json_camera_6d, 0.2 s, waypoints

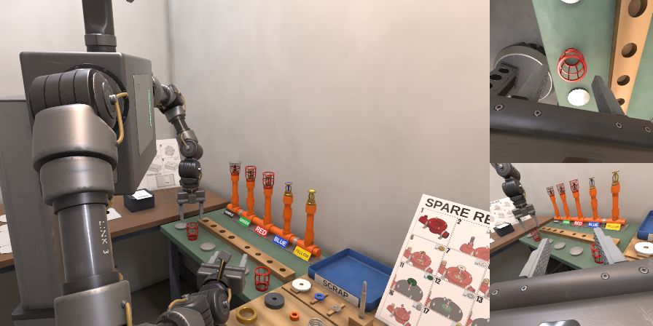R -38 255 931, 19 -25 95, 98 5 -18, 66. L -221 226 1438, 0 97 25, 95 -8 29, 68. Base. Camera 668, 1 -97 -25
{"right": {"position": [-0.038, 0.255, 0.931], "rotation": [0.006, -0.966, -0.258, 0.982, 0.055, -0.182], "gripper": 0.066}, "left": {"position": [-0.221, 0.226, 1.438], "rotation": [-0.303, -0.242, 0.922, 0.953, -0.075, 0.293], "gripper": 0.068}, "base": [0.000, 0.000, 0.000]}

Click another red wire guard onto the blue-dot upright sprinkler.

{"right": {"position": [-0.038, 0.255, 0.931], "rotation": [0.005, -0.966, -0.258, 0.982, 0.054, -0.183], "gripper": 0.066}, "left": {"position": [-0.221, 0.228, 1.438], "rotation": [-0.303, -0.242, 0.922, 0.953, -0.075, 0.293], "gripper": 0.068}, "base": [0.000, 0.000, 0.000]}
